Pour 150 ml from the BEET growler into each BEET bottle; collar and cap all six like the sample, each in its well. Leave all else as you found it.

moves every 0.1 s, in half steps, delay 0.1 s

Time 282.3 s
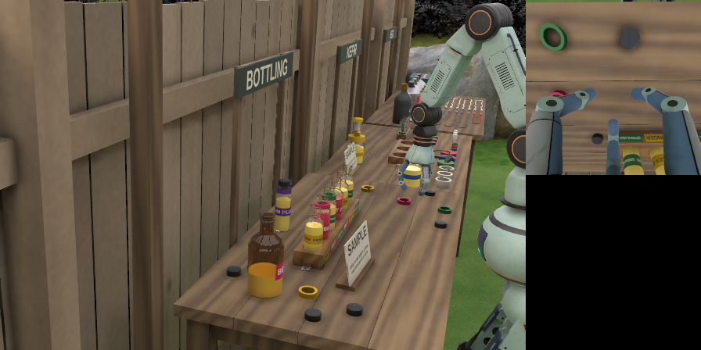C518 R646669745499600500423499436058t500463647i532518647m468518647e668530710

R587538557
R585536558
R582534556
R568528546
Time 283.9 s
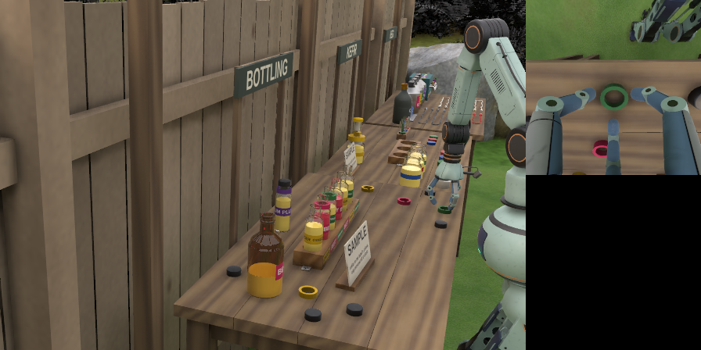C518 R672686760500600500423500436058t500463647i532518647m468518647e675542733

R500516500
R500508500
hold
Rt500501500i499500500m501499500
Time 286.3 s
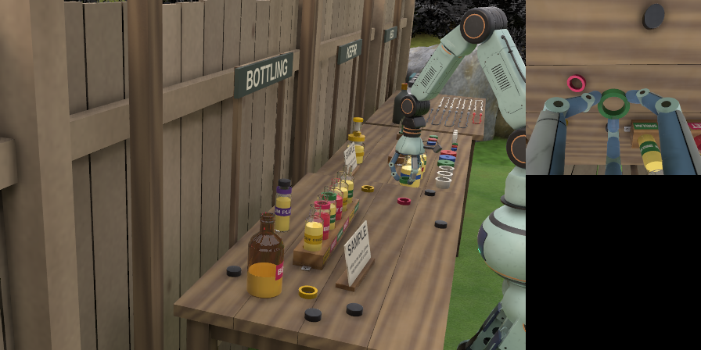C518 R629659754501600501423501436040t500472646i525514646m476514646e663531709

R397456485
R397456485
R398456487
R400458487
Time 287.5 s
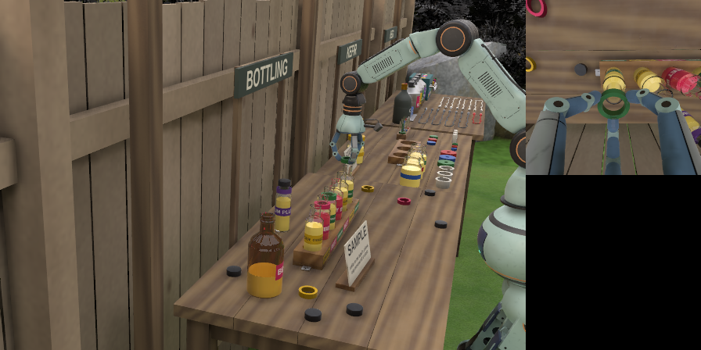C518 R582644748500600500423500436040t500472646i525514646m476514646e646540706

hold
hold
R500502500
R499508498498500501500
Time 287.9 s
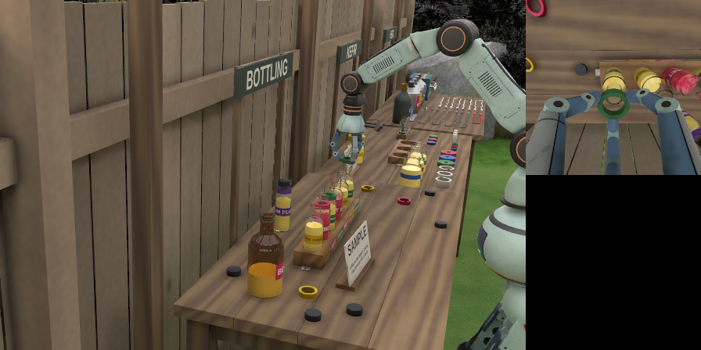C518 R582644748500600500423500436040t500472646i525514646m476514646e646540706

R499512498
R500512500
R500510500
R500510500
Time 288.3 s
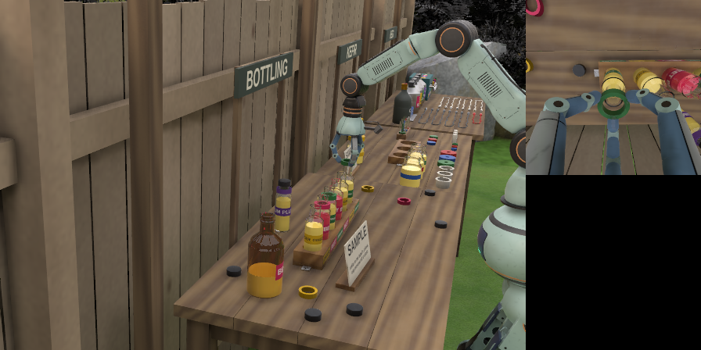C518 R582647748500600500423500436040t500472646i525514646m476514646e645541707

R500512500
R500512500
R500510500
R500510500
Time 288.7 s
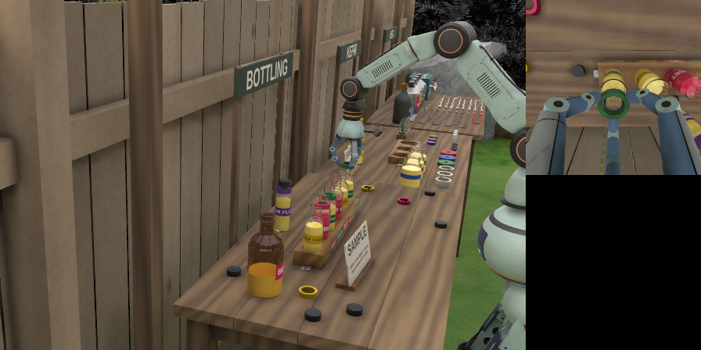C518 R582649748500600500423500436040t500472646i525514646m476514646e644542707

R500512500
R500512500
R500512500
R499510498
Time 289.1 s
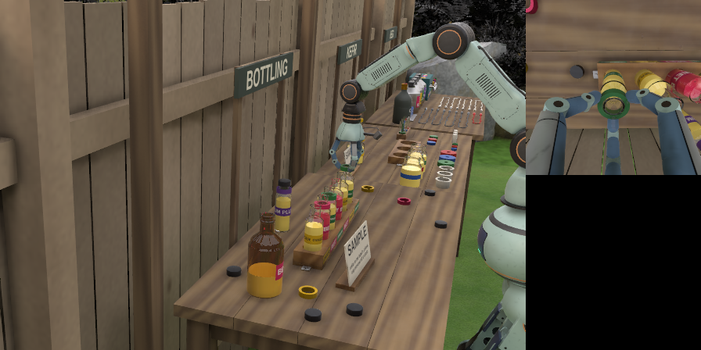C518 R582651748500600500423500436040t500472646i525514646m476514646e643543708

R500510500
R500510500
R500512500
R500512500
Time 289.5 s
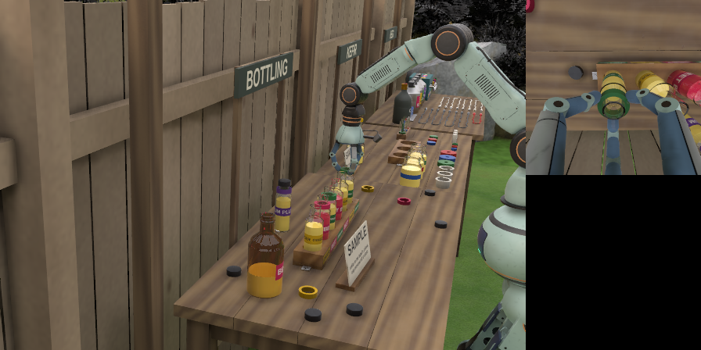C518 R582654748500600500423500436040t500472646i525514646m476514646e643544708

R500512500
R500510500
R500508500
hold
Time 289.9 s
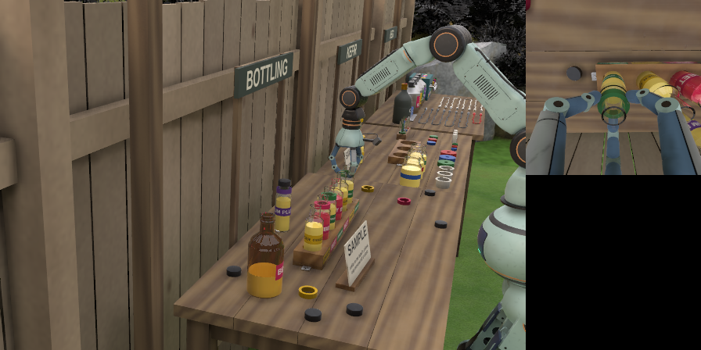C518 R582656748500600500423500436040t500472646i525514646m476513646e642545709

hold
R500500500
hold
hold
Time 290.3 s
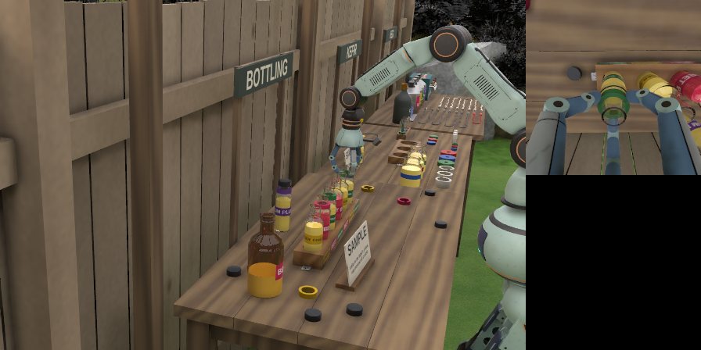C518 R582656748500600500423500436040t500472646i525514646m476513646e642545709

hold
hold
hold
Rt500505499i493496498m506496498
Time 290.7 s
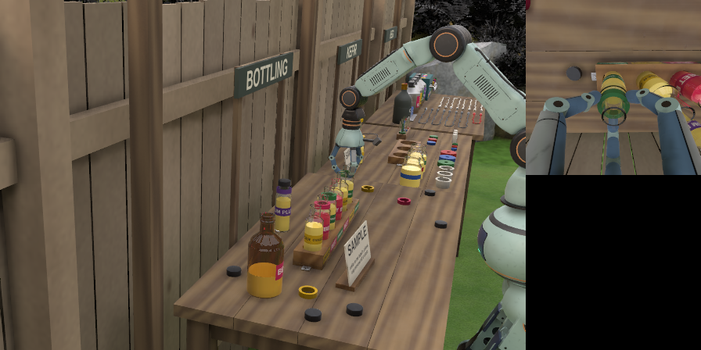C518 R582656748500600500423500436040t500472646i525514646m476513646e642545709

Rt500499500i499500500m501500500
Rt500498500i502501500m498501500
Rt500496500i504502500m497502500
Rt500493500i506504500m494504500
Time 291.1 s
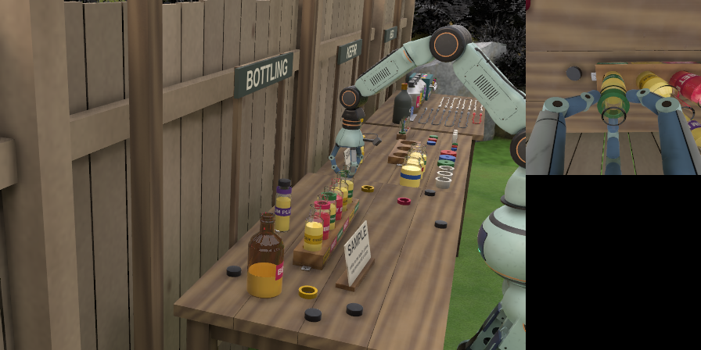C518 R582656748500600500423500436044t500470646i527515646m474514646e642545709

Rm494504500
Rm496503500
hold
hold
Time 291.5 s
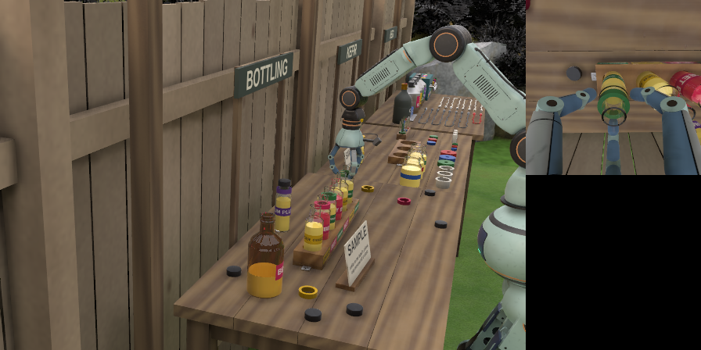C518 R582656748500600500423500436057t500463646i532518646m468518646e642545709

hold
R500488500
R501464502
R508444512
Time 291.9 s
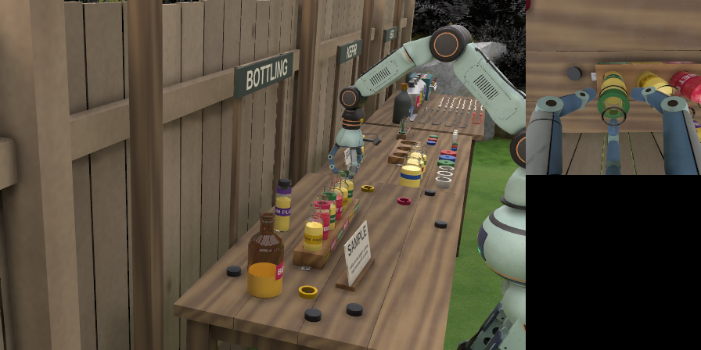C518 R582654748500600500423500436058t500463646i532518646m468518646e643543708

R517438535
R528450558
R537474579
R541508588
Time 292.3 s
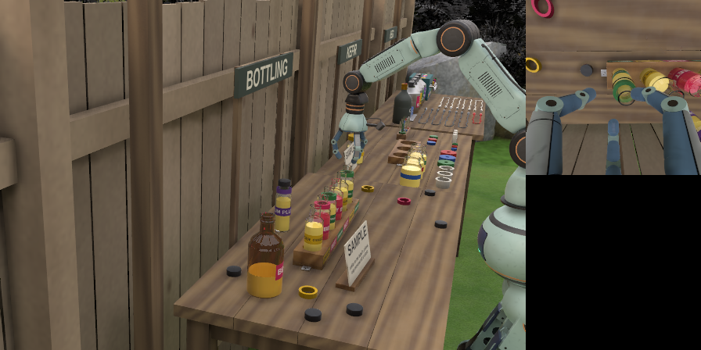C518 R588642759500600499423499436058t500463646i532518646m468518646e648541711

R541540586
R540560584
R540566584
R540566582502500499500
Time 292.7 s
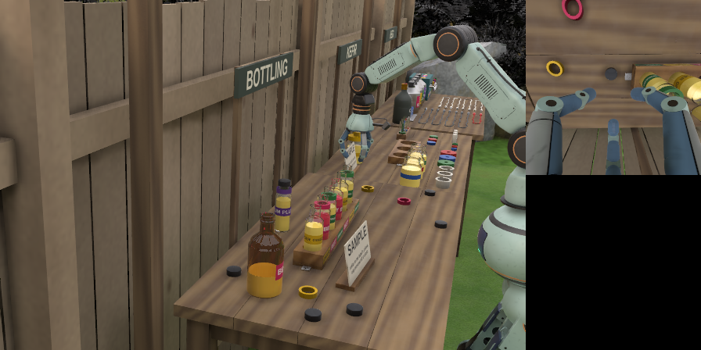C518 R597653778500600499423499436058t500463646i532518646m468519646e648549723

R539566580
R539566580
R542564581
R542562581
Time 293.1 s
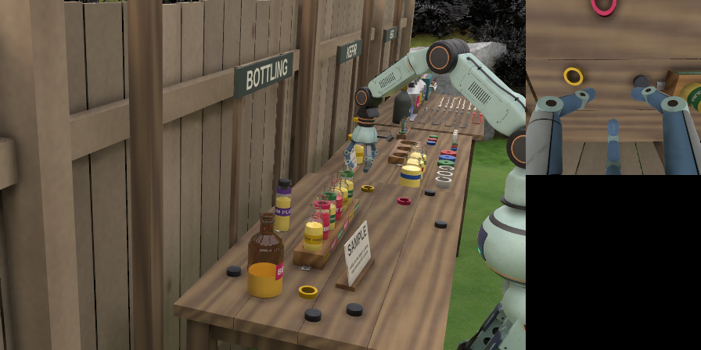C518 R605668796500600499423500436058t500463646i532518646m468519646e649561736

R539560580
R534550569
R524536551
R513520529
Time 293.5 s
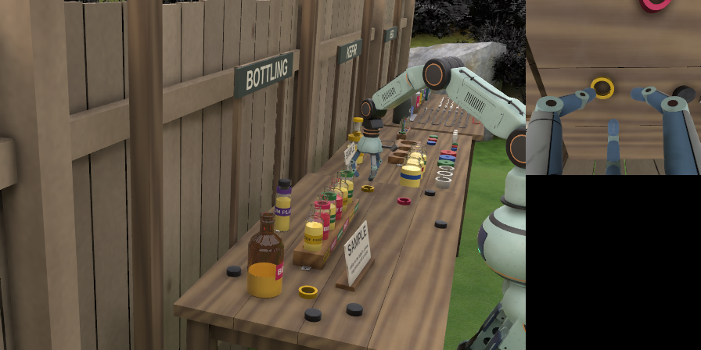C518 R612678810500600499423500436058t500463646i532518646m468518646e651575746

hold
R502500501
hold
R500500500
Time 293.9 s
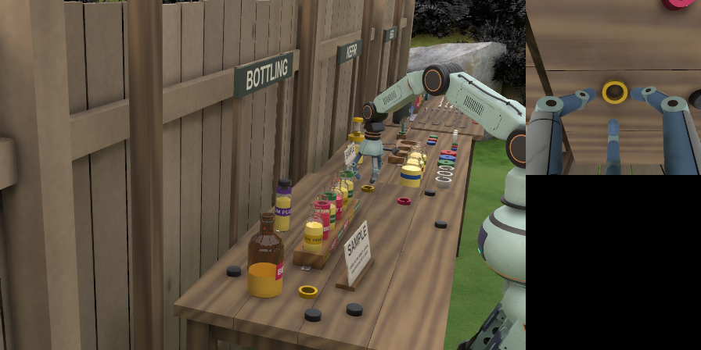C518 R614679812500600500423500436058t500463646i532518646m468519646e652576746

R499508498
R499520496
R501528496
R499532498
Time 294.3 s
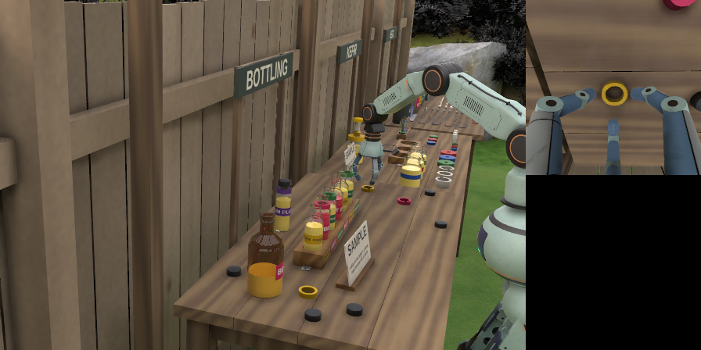C518 R613682812500600500423500436058t500463646i532518646m468519646e651577747

R499530498
R500526500
R500518500502500499500
hold
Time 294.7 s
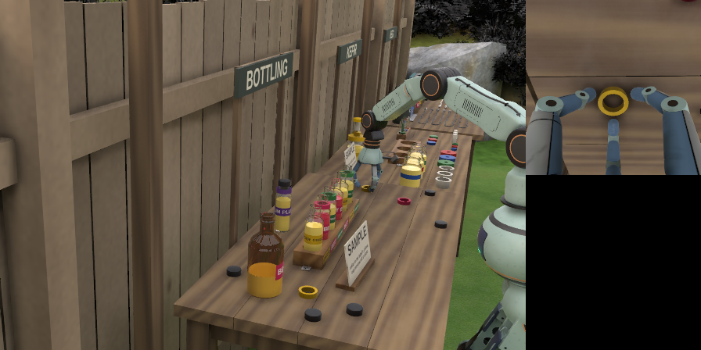C518 R613688812500600500423500436058t500463646i532518646m468519646e650581748

hold
hold
Rt500511500i490494500m510494500
Rt500512500
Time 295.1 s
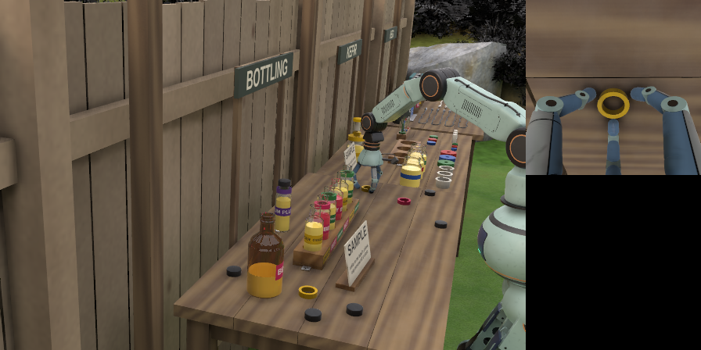C518 R613689811500600500423501436057t500463646i532518646m468518646e650580748

Rt500502500i499500500m501499500
Rt500503499i495497498m505497498
Rt500507497i489494496m511494496
Rt500511496i486492494m514492494
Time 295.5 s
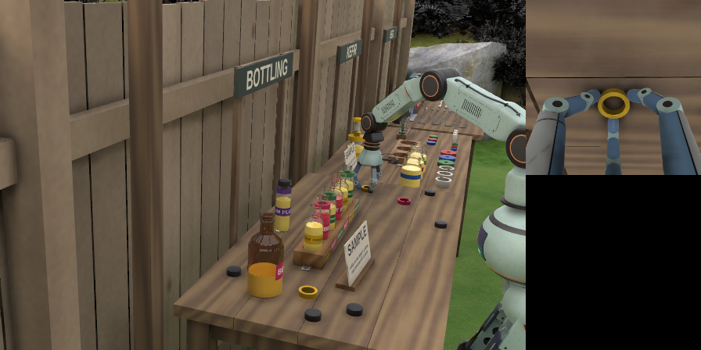C518 R613689811500600500423501436043t500471646i526515646m474515646e650580748

Ri487493495m513493495
Rt500509497
hold
hold
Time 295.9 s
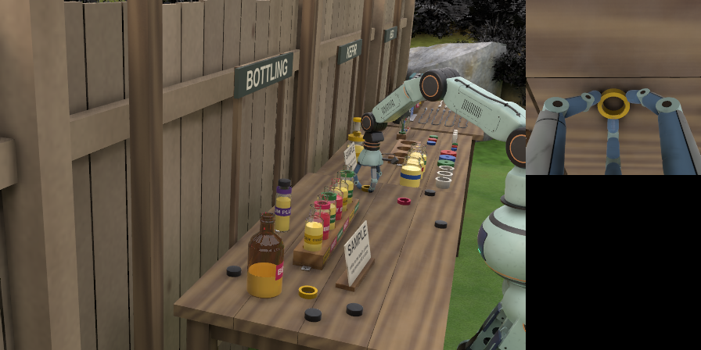C518 R613689811500600500423501436042t500471646i525514646m475514646e650580748

R499480496
R494458487
R487438471
R480426454
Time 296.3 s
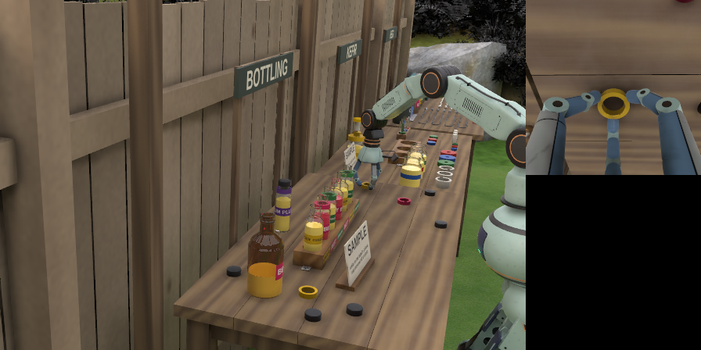C518 R613683809500600501423501436042t500471646i525514646m475514646e650573744

R472422444
R471422440
R469424432
R468432428
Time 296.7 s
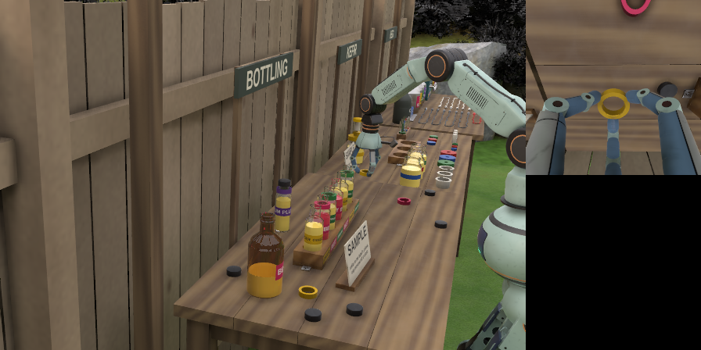C518 R606664795500600501423501436042t500471646i525514646m475514646e650558734

R464442423
R460448418
R459452414
R459456414
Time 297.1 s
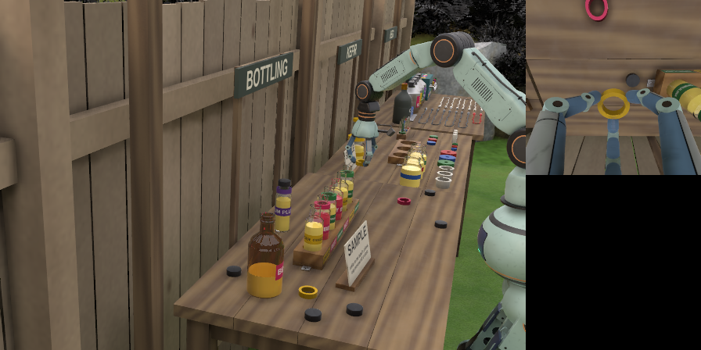C518 R599653780500600501423501436042t500471646i525514646m475514646e649547721

R459458414
R459458412
R459462412
R460468410
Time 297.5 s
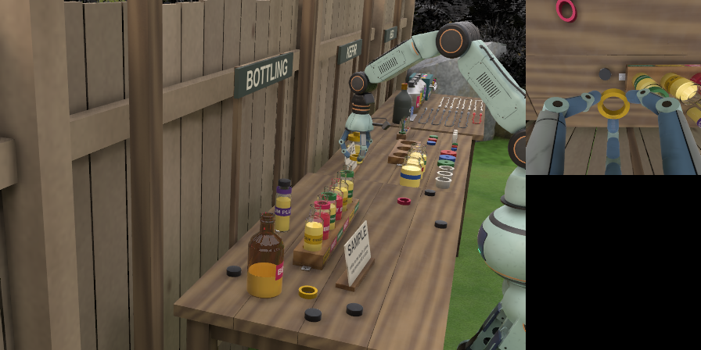C518 R590644761500600501423501436042t500471646i525514646m475514646e649540710

R457478408
R457492408
R458508410
R461516420
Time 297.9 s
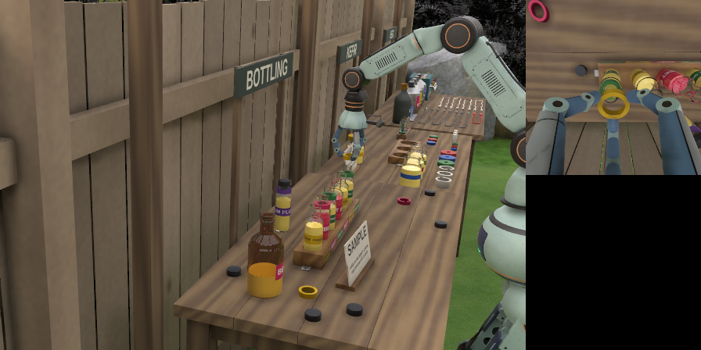C518 R579641738501600501423501436042t500471646i525514646m475514646e646538701

R470518436
R481516460
R492510480
hold
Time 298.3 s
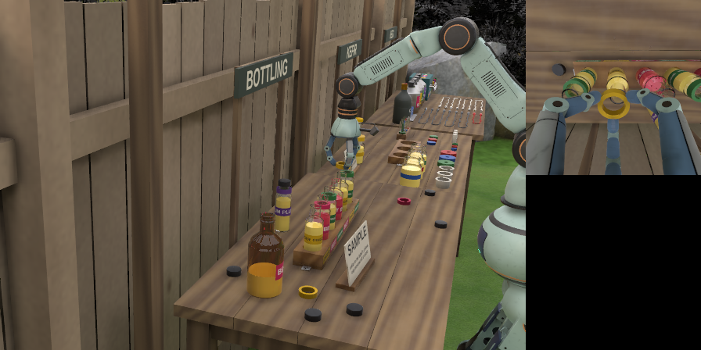C518 R575644728501600501423501436042t500471646i525514646m475514646e643539697

R500500500498500501500
hold
hold
hold
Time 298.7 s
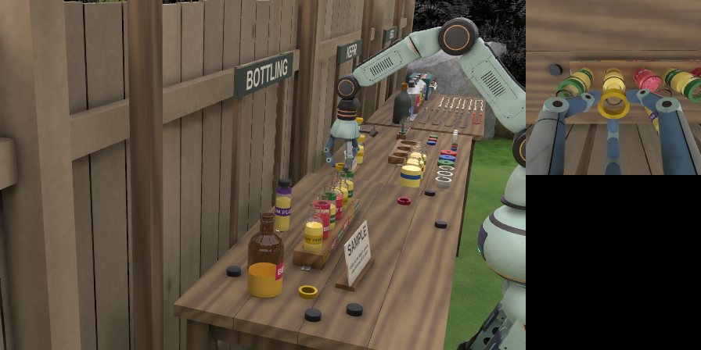C518 R575644728500600500423500436042t500471646i525514646m475514646e643539698

R499506498505500496500
R497510497510500493500
R497510497508500493500
R499510498
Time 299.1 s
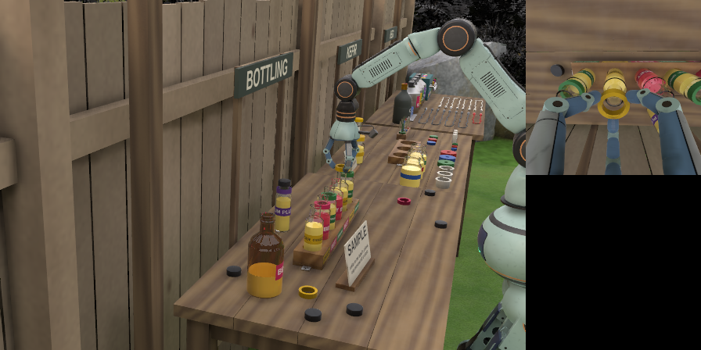C518 R574646728504600505423506436042t500471646i525514646m475514646e641540697

R500512500
R501512502
R500512500
R500512500
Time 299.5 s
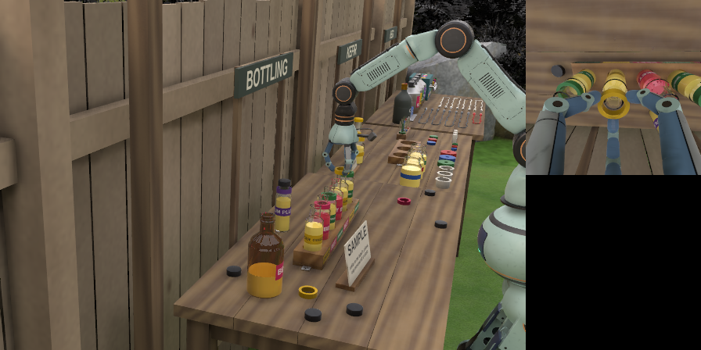C518 R574648728504600505423507437042t500471646i525514646m475514646e640541697

R500512500
R500510500
R500510500
R500512500
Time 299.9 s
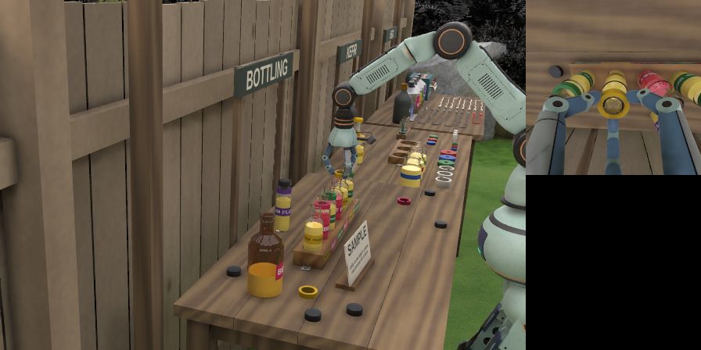C518 R574651728504600505423507437042t500471646i525514646m475514646e640542697

R500512500
R500512500
R500512500
R500512500
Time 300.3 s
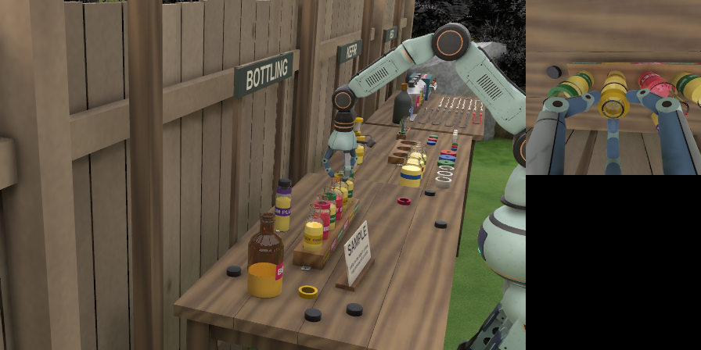C518 R574653728504600505423507437042t500471646i525514646m475514646e639543698

R500510500
R500510500
R500510500
R500508500
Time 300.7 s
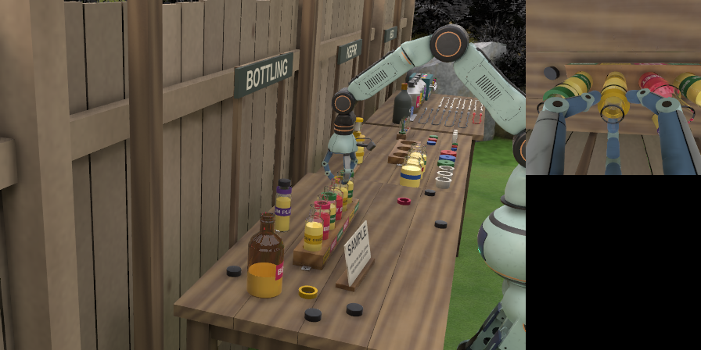C518 R574656728504600505423507437042t500471646i525514646m475514646e638544698

hold
R500500500
hold
hold
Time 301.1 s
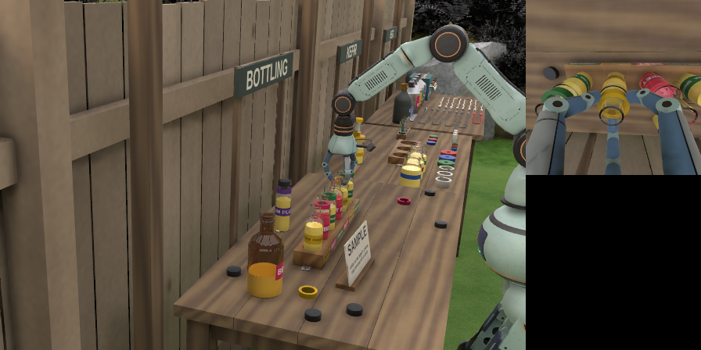C518 R574656728504600505423507437042t500471646i525514646m475514646e638544698

hold
hold
hold
Ri489494496m513495495
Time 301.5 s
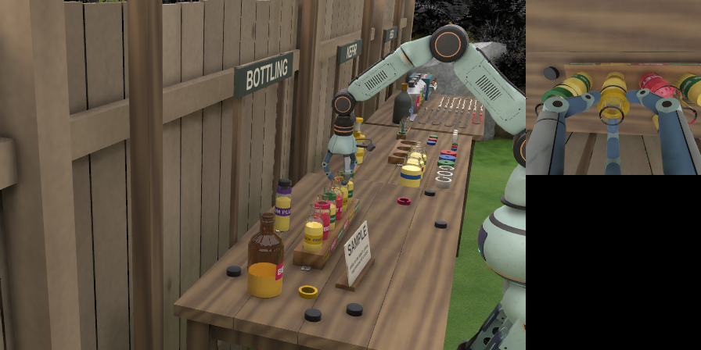C518 R574656728504600505423507437042t500471646i525514646m475514646e638544698

Rt500504499i495497498m506498498
Rt500499500i501500500m499500500
Rt500497500i502501500m498501500
Rt500496500i503502500m496502500
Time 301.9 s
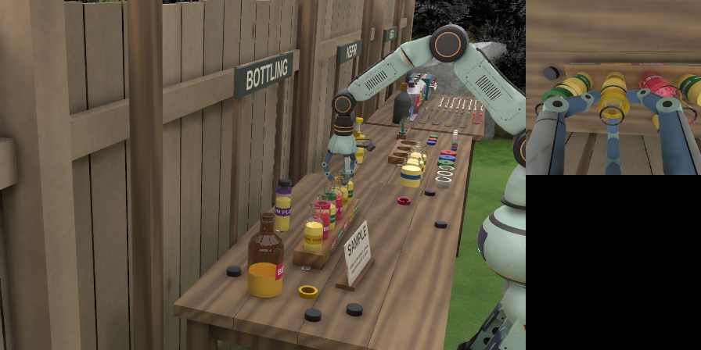C518 R574656728504600505423507437045t500469646i527515646m473515646e638544698

Rt500494500i505503500m495503500
Rt500495500m496503500
hold
hold
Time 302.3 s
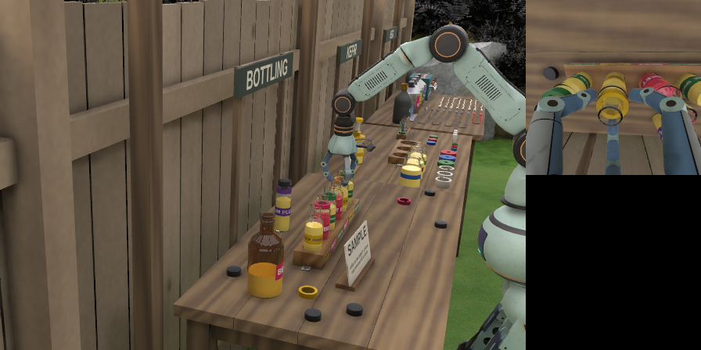C518 R574656728504600505423507437056t500463646i531518646m469518646e638544698

Ri501501501
hold
R500488500
R501466502i499500500m500500501
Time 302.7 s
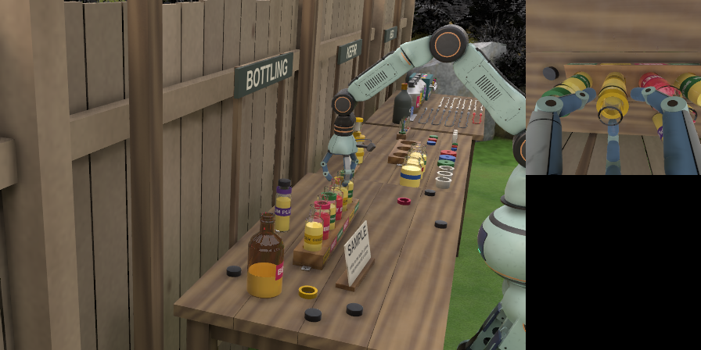C518 R574655728504600505423507437058t500463646i532519647m468518646e638544698

R505446511500496500500t500501500i497498499m502499500
R512434526498488501500t500505499i492496498m507496499
R522442550498480501500t500501500i497498499m503499499
R531460574496472501500t500506499i493496498m507496498
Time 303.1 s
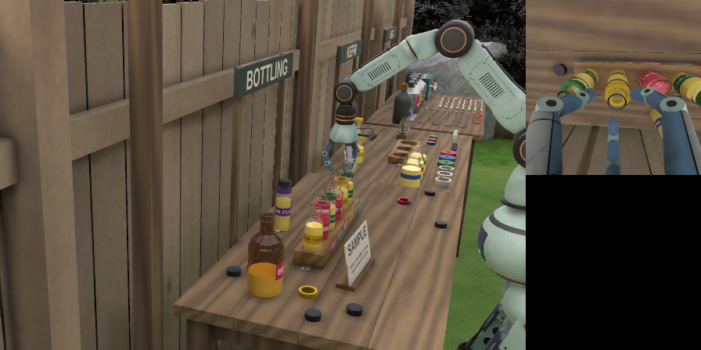C518 R576644732503600505427506432050t500466646i528516646m472516646e644539699

R537484587496468501500t500501500i499499500m502499500
R539500593497468503500t500505499i494497499m506496499
R540518590497470503500t500498501i504502502m496502502
R540532588498472501500t500498501
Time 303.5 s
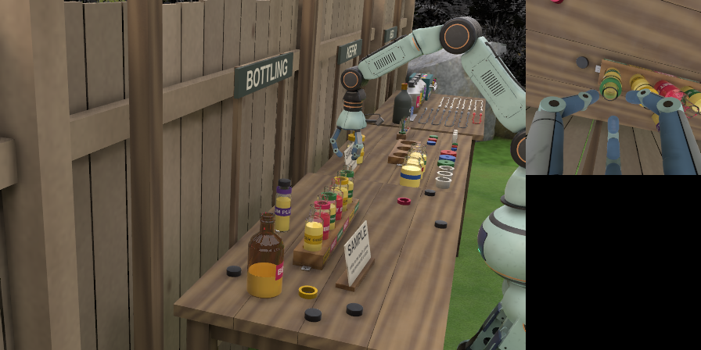C518 R586642753501600502447502415041t500469645i524514645m476514645e648539707

R532552576498476501500
R528572563498480501500
R520586544500486500500
R514594531502492499500
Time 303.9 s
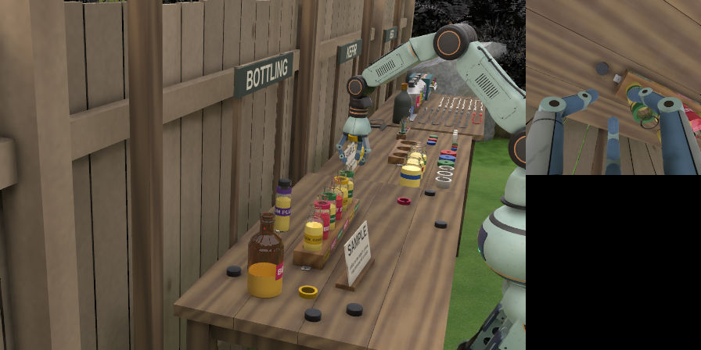C518 R591654766500600500460500409050t500467646i529516647m471516647e646547718

R511596524500494500500
R511592522501494502500
R508576519
R505556511500498500500
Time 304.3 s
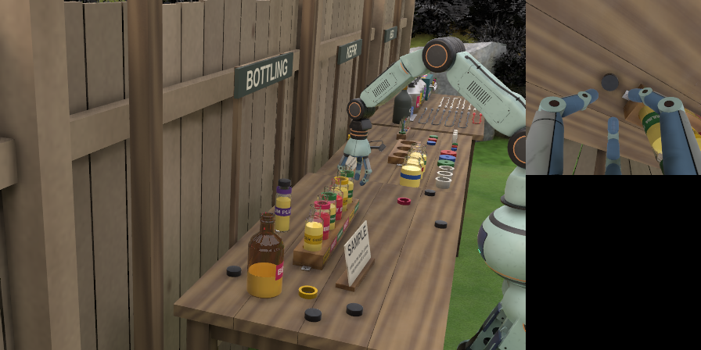C518 R594676772500600500464500407050t500467646i529516647m471516647e641558725

R502530506500498500500
hold
hold
R502500499
